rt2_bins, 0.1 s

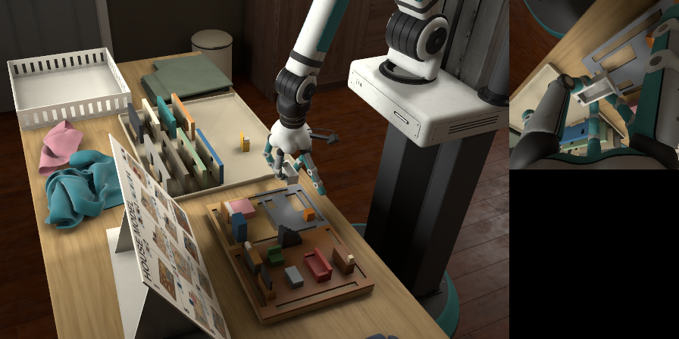R 407 42 96, -6 -11 -99, 100 -2 -5, 33, tips 0 -22 149, 112 -36 130, 15 21 147, -15 21 147, -111 -36 131. Base. Camera 920 954 867, -34 -73 -60, -92 40 3

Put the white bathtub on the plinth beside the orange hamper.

0 128 139 120 128 127 128 225 128 128 128 128 128 128 128 128 128 128 128 128 128 128 128 128 128 128
